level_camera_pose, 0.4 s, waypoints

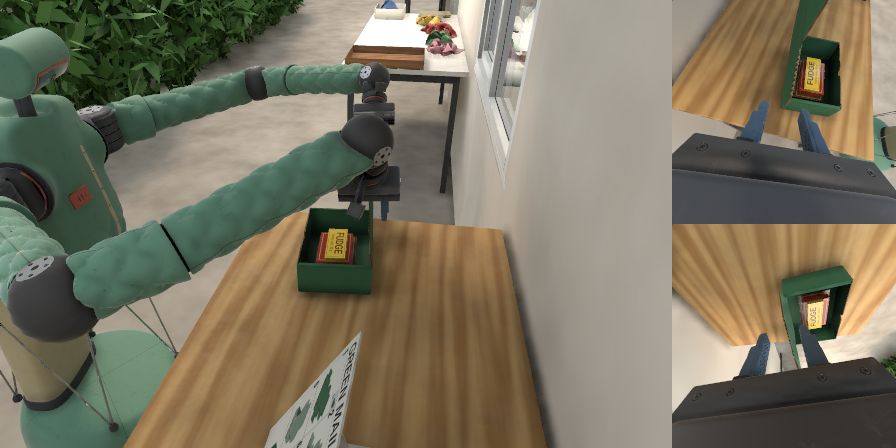R 67 498 831, 9 90 42, -99 6 8, 42. L 103 529 1235, -2 67 -74, -99 6 8, 42. Base. Camera 753, 0 53 85, 100 0 0
R517625458509590542401506508042 L526632559498567426401506508042 B500500500

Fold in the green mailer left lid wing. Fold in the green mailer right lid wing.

R517638464510590542401507508012 L524642548500566425401508508012
